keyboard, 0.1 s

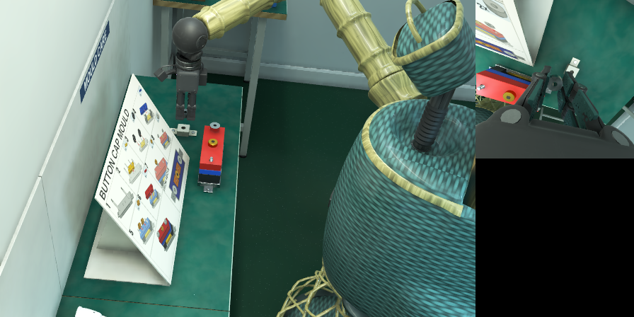R -41 975 1245, 0 100 1, -5 -1 100, 23. Camera 1099, 7 67 74, 99 -10 0

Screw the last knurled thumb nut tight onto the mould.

> d11 r2 s22 q7 x8
